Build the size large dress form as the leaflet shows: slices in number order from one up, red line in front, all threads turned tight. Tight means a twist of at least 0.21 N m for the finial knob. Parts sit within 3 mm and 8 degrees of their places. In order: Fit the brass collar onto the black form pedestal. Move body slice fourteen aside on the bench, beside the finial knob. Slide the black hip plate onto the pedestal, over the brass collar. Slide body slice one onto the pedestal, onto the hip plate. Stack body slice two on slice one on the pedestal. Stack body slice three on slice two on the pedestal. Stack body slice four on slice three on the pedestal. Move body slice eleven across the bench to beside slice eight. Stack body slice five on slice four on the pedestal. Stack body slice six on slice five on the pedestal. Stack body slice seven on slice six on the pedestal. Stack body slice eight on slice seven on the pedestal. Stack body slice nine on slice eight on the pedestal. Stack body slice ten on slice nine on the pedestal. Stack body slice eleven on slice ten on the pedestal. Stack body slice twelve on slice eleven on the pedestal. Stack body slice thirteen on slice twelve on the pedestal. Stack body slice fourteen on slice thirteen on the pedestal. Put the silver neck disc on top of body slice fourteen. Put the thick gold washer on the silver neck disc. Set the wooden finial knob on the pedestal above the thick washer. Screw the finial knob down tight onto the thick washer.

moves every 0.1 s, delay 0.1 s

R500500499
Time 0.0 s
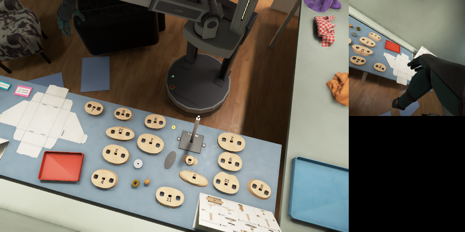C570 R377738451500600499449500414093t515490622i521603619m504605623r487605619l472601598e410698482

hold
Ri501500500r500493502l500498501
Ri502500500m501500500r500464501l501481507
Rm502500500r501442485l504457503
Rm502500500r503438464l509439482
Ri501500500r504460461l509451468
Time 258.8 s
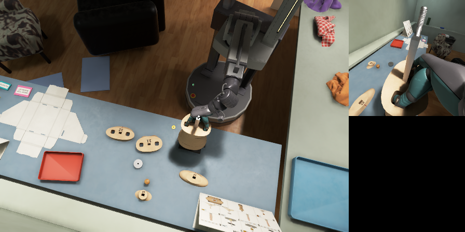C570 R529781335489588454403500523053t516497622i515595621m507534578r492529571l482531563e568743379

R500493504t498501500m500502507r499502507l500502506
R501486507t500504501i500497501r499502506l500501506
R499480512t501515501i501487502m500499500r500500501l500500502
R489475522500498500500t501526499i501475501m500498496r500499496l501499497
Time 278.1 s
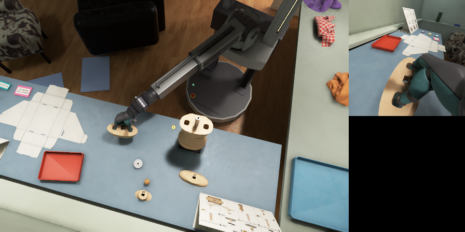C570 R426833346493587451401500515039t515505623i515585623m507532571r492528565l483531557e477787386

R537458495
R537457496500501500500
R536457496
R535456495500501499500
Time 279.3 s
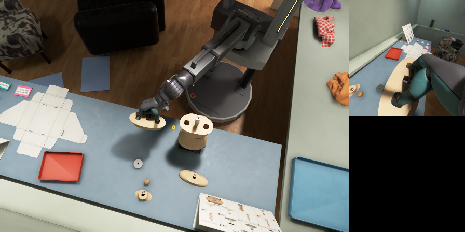C570 R470774341490587451402500520039t516505623i515585623m507533570r492529564l483531557e517737383

R527451494500500500500
R528451494500501500500
R530453494
R533455494
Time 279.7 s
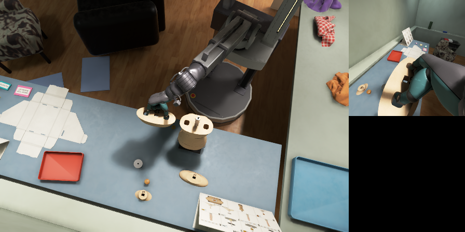C570 R482753340490587451402500521039t516505623i515585623m507533570r492529564l483531557e528720381

R537458495500501500500
R542465494
R547471494
R551479494500500499500
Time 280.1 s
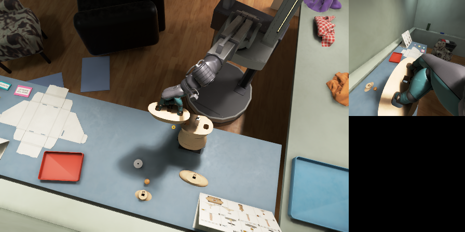C570 R498735338489587451402500522039t516505623i515585623m507533570r492529564l483531557e542705379

R552487494
R550498494
R544507495500500500500
R530514496
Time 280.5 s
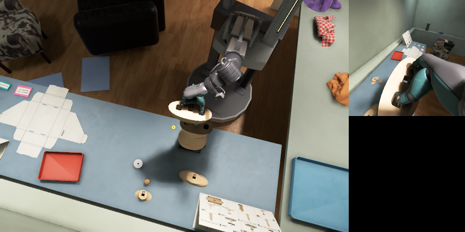C570 R521729336489587451403500522039t516505623i515585623m507533570r492529564l483531557e560700378

R516516498500500499500
R505511499
R500504499
hold
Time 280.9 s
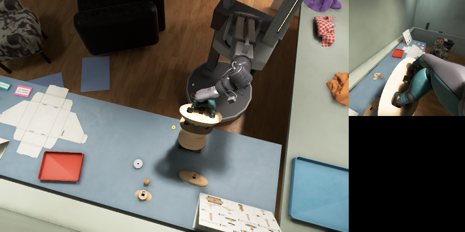C570 R530735335488587451403500523039t516505623i515585623m507533570r492529564l483531557e568705378

hold
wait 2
R498500500
R497500501
hold
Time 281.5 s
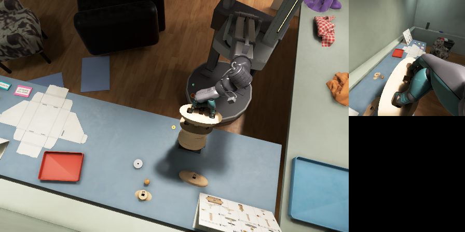C570 R530735335489587451403500523039t516505623i515585623m507533570r492529564l483531557e568705378

R498500500
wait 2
R497502499501501499500
R496505499502501497500
R497511499
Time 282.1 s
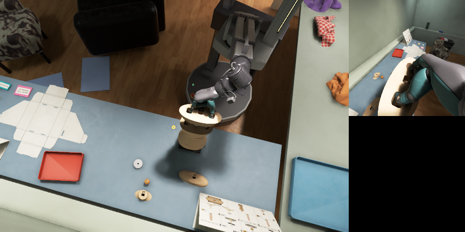C570 R529735335489587452403501523039t516505623i515585623m507533570r492529564l483531557e568705377

R498517499501500499500
R498519500
R498518500
R499515500
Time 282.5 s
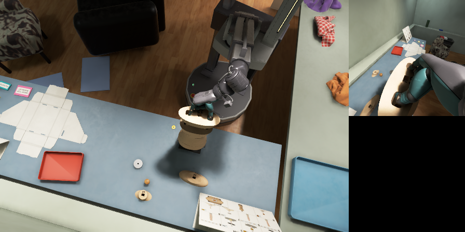C570 R529742335491588453403502523039t516505623i515585623m507533570r492529564l483531557e566710377

R499510500
R499505500
R499502500500500499500
hold
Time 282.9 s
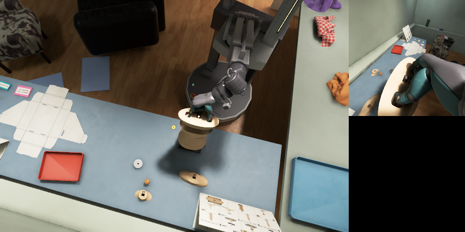C570 R529746335491588453403502524039t516505623i515585623m507533570r492529564l483531557e567714377

Rt504536493
R499501500
R499507500
R499515500t502535494
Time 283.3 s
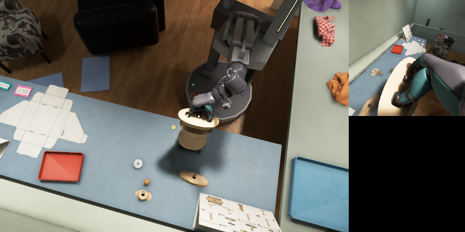C570 R529747335491588453403503524039t517505623i515585623m507533570r492529564l483531557e566714377

R499526500
R499533500
R499532500
R499527500
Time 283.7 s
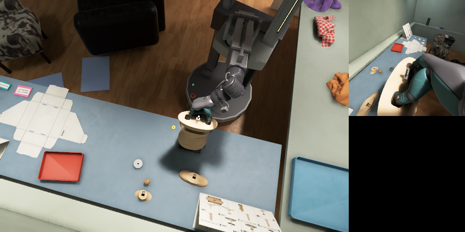C570 R529757335491588453403503524039t517505623i515585623m507533570r492529564l483531557e567723378

R499520500
R499514500t501527496i501478499r500500499
R499507500t500509500i500493501l500499500
R499503500t500499500i500501500r499500500l499500500
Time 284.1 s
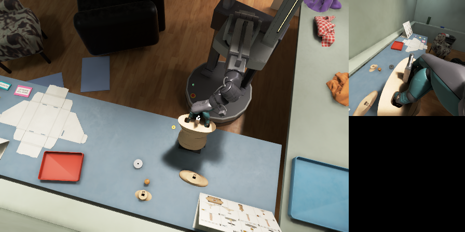C570 R529766335491588453403503524039t517505623i515585623m507533570r492529564l483531557e567731378

Rr499500500l500501500
Ri501500500r500501500l501501500
Rt500499500r501500500l501500500
Rt500498500i500502500
Rt499495500i500507499m500500505r500500503l500499504
Ri500508498m500501510r499499506l500499507
Rt499498499i500505499m500501511r499502510l500500506
